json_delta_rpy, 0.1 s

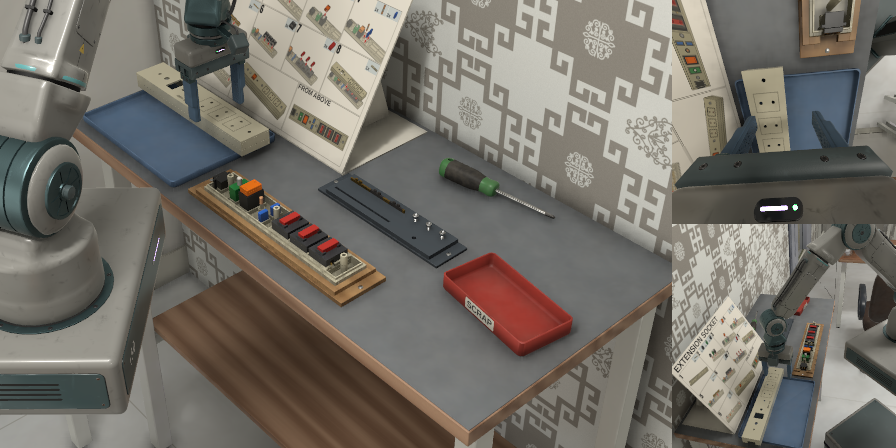R 217 503 81, 0 0 -100, -75 -66 0, 76. Base. Camera 434 -976 951, -1 80 -60, 100 1 -1

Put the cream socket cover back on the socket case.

{"arm": {"position": {"x": -9.6, "y": 19.4, "z": -0.4}}}
